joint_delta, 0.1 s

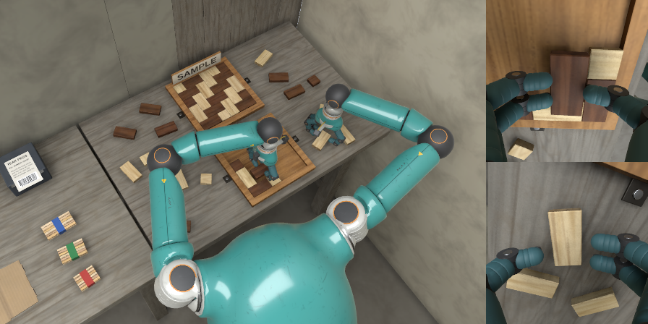R joints 110 104 -79 118 102 -82 7, 439 -370 33, 0 0 -100, 84 54 0, 44, tips 0 -31 130, 12 30 131, -12 30 131. L joints 125 20 -71 92 -85 94 -69, 394 -132 42, 0 0 -100, -98 -20 0, 28, tips 0 24 130, 12 -21 131, -12 -21 131. Torso joints 344. Base. Camera -216 254 1423, 42 -22 -88, -37 -93 5

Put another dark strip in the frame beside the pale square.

R500500500500500500500501t500500500i500500500m500500500 L500494499497498498510485t500494498i500504498m500505498
